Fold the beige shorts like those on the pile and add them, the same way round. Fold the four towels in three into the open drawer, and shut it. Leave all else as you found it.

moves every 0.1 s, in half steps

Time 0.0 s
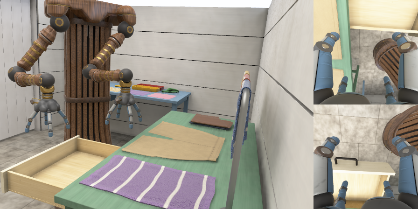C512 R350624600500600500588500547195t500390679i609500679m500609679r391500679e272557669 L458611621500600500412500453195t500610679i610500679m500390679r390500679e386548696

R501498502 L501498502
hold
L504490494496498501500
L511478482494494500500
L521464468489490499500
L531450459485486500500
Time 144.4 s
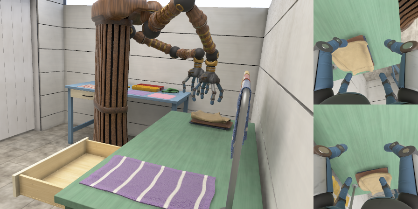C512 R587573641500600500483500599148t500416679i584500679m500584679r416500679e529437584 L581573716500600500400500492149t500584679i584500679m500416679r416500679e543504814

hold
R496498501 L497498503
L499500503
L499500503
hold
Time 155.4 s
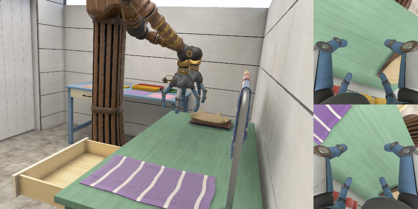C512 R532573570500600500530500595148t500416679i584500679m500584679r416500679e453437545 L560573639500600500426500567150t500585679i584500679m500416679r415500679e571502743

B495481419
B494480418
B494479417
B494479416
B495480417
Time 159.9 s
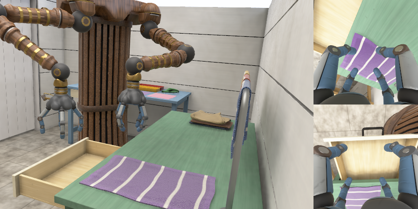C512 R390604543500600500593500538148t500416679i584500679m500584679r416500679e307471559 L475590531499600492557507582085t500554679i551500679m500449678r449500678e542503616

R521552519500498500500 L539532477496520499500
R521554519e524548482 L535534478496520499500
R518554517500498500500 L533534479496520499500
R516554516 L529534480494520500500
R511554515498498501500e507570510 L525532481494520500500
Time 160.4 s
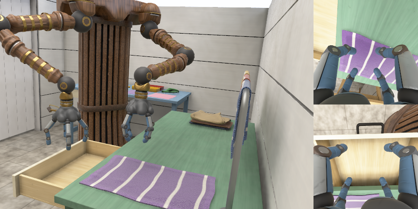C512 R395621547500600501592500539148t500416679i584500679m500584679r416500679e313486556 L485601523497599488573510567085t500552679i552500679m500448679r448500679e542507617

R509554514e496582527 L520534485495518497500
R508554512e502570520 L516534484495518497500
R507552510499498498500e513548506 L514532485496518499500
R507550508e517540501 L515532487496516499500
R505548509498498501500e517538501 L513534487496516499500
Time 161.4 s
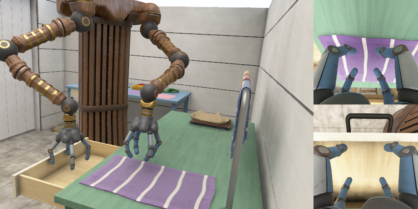C512 R398648550500600500591500542148t500416679i584500679m500584679r416500679e315514565 L490619515494599484590512542085t500552679i552500679m500448679r448500679e535514617

R501516504 L502512499
R501504504
hold
hold
hold
hold
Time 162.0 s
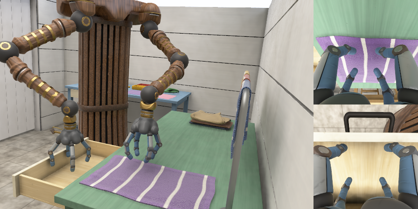C512 R398649550500600500591500542148t500416679i584500679m500584679r416500679e316516566 L490620515494599484590512541085t500552679i552500679m500448679r448500679e535514617

R500498500
hold
R500498500
hold
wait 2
R496498506
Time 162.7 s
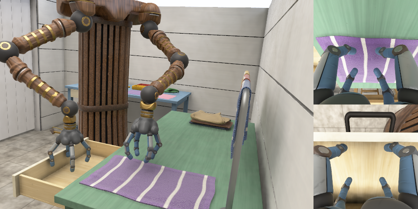C512 R398649550500600500591500542148t500416679i584500679m500584679r416500679e316516566 L490620515494599484590512541085t500552679i552500679m500448679r448500679e535514617

R490498507
R485498507
R482500508
R478500511i505497499
R475500512i507495499
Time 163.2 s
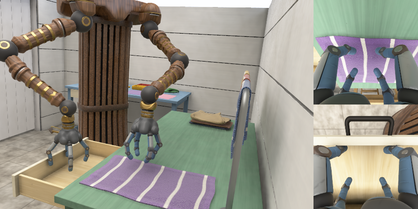C512 R395649551500600501591500541148t500416679i579504680m500584679r416500679e314515567 L491620515494599484590512541085t500552679i552500679m500448679r448500679e535514617

R473500513i509494498
R471500514t500498500i510493498
R471500514i511493498
R473500513i512492498
R473500513i512492498
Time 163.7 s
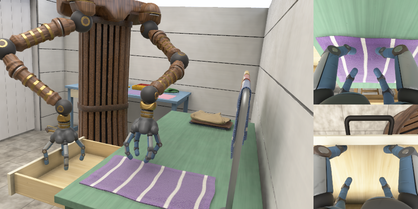C512 R389649553500600500591500541149t500415679i580502679m500584679r416500679e310513570 L490620515494599484590512541085t500552679i552500679m500448679r448500679e535514617

R473500513i513492498
R475500512t500501500i513493498
R476498512i513493498
R478498511
R482498510
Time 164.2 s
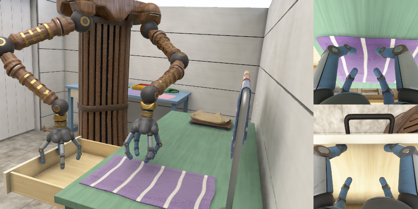C512 R384649555500600500591500541149t500415679i584500679m500584679r416500679e306511573 L490620515494599484590512541085t500552679i552500679m500448679r448500679e535514617

R488498508i512494497
hold
hold
R499492503t500503500i504497499m500499500r502500500
R504484501t500509500i493500500m500493500r508500500
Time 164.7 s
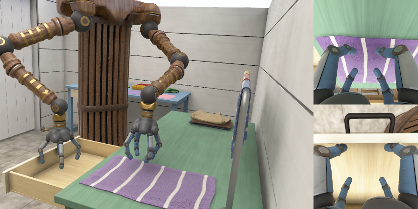C512 R383649555500600500591500541148t500416679i586499679m500584679r416500679e306510573 L490620515494599484590512541085t500552679i552500679m500448679r448500679e535514617

R508476498498498501500t500512500i488501500m500489500r511500500
R511472494498498501500i487501501m500489500r511500500
R512468492498498501500t500506500i488501500m500489500r512500500
R511464490i488500500m500489500r512500500
R512460486t500503500i488500500m500488500r512500500
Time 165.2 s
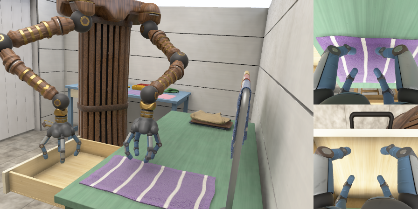C512 R385641553499600498591501542121t500429679i570500679m500569679r432500679e305506571 L490620515494599484590512541085t500552679i552500679m500448679r448500679e534514617

R513456483498500501500t500507500i488500500m500488500r512500500
R510452480t500512500i488500500m500488500r512500500
R512448477498500501500t500512500i489500500m500494500r506500500
R514444470496500501500t500512500i495500500m500494500r505500500
R515442468t500506500i496500500
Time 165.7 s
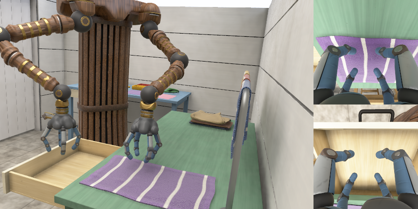C512 R389628546499600496591503542094t500442679i554500679m500556679r445500679e306498566 L490620515494599484590512541085t500552679i552500679m500448679r448500679e535514617

R516442463498500501500t500502500i499500500m500498500r501500500
R520442458498500501500t500504498i493500498m500493498r507500498
R525442452496500501500t500502500i499500500m500499500r501500500
R528444449t500502500m500499500
R531448446498500501500
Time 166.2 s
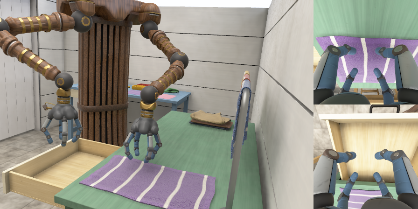C512 R394613533498600494591504541084t500447679i551500679m500551679r449500679e310488559 L490620515494599484590512541085t500552679i552500679m500448679r448500679e535514617

R536452442496500501500m500501500
R540456437
R547460432496500501500
R553468430
R557474429496498501500
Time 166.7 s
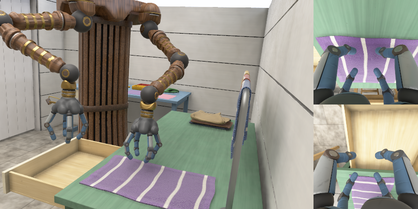C512 R406602515497600492591506541085t500448679i552500679m500552679r448500679e320482549 L490620515494599484590512541085t500552679i552500679m500448679r448500679e535514617

R561480428496500501500e567502455
R565486427496500501500e572504456
R569494427496500501500e577512458
R572500429e584516460
R573508432496500499500e587520464
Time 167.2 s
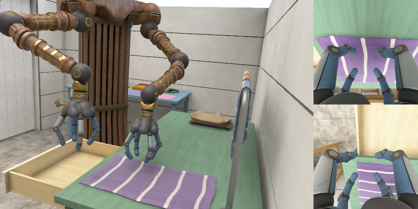C512 R424599494496599490591508541085t500448679i552500679m500552679r448500679e340484538 L490620515494599484590512541085t500552679i552500679m500448679r448500679e535514617

R575512434494500500500
R574516436
R575520440496500501500
R573526445494500502500e599530483
R570528450e601526486
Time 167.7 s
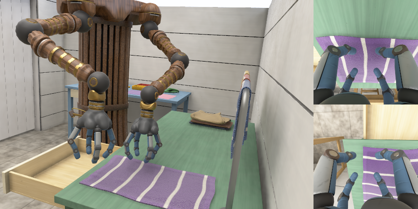C512 R444605476494599488591510541085t500448679i552500679m500552679r448500679e365491531 L490620515494599484590512541085t500552679i552500679m500448679r448500679e535514617

R567528455
R563528461496500499500
R557530469494500500500
R552530473
R550528478
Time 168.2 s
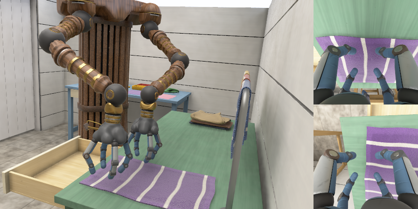C512 R461614465494599486591511541085t500448679i552500679m500552679r448500679e388499530 L490620515494599484590512541085t500552679i552500679m500448679r448500679e535514617

R544526481496500499500
R536524488
R529520491496500501500
R516510497
hold
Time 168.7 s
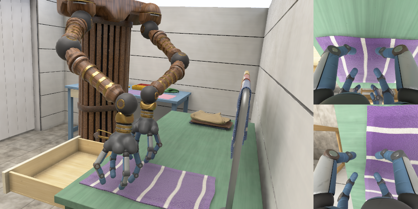C512 R471620461494599485591512541085t500448679i552500679m500552679r448500679e403505533 L490620515494599484590512541085t500552679i552500679m500448679r448500679e535514617

hold
R499498503497498499500
hold
hold
R499496504
hold
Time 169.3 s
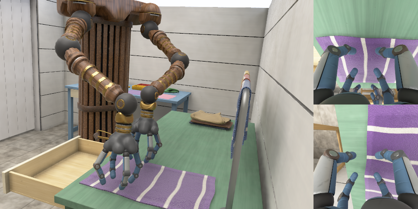C512 R470620461494599484590512541085t500448679i552500679m500552679r448500679e402505533 L490620515494599484590512541085t500552679i552500679m500448679r448500679e535514617

R499498504 L501500504
R499504504 L499506503
R501510504e528508508 L499510503
R501514504 L501514504
R501514502 L501516504
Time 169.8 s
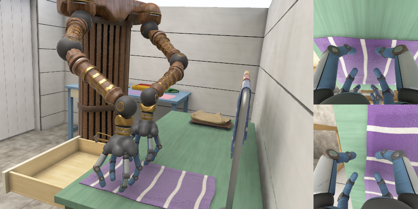C512 R470623460494599484590512541085t500448679i552500679m500552679r448500679e403505534 L491623515494599484590512541085t500552679i552500679m500448679r448500679e533516617

R500516506 L499518504
R499514504 L499516503
R499514503 L501516502
R499512504 L501514504
R499510504 L501512504
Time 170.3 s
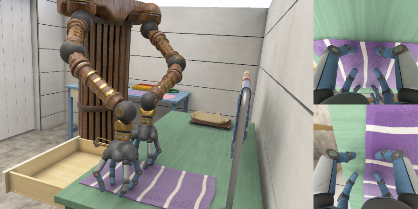C512 R470628461494599484590512541085t500448679i552500679m500552679r448500679e406509536 L490628515494599484590512541085t500552679i552500679m500448679r448500679e531518617

R500506506 L501508504
Le487498492
hold
Ri502501500
Li501500500
Rt500503499i497501499m500497499r504500499 Lt500498500i498500500m500502500r502500500
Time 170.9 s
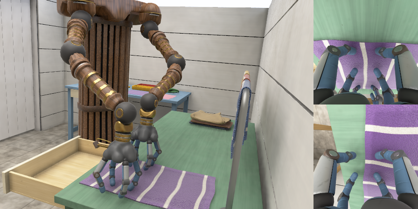C512 R470628461494599484590512541084t500448679i551500678m500552679r448500679e406510536 L491628515494599484590512541084t500552679i552500678m500448679r448500679e530518616

R501498504t500505499i494500499m500494499r507500498 L499500504t500496499i494500499m500506499r506500499
Rt500501500i500501500m500499500r502500500 Lt500496499
R502498506t500503499i496500499m500495499r505500499 L500500506t500496499i494500499m500506499r505500499
R500498506t500501501i500500501m500500501r499500501 Lm500504499r504500499
Rt500502500i498500500m500498500r503500500 Lt500497500i497501500
